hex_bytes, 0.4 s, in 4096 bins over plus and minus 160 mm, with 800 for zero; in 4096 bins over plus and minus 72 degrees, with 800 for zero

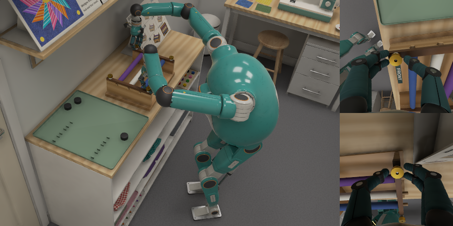R -99 1258 1844, 1 100 -1, 42 1 91, 31, tips 0 -25 145, 12 24 147, -12 24 147. L -9 1259 1462, 0 100 0, -84 0 54, 31, tips 0 25 145, 12 -23 146, -12 -23 147. Base. Camera 1403, 6 70 71, 100 -8 0

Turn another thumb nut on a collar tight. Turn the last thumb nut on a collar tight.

7F08078077F07FB2FFC088008008008008008008008008008148048077FB7F42F9C17800800800800800800800800800800800800
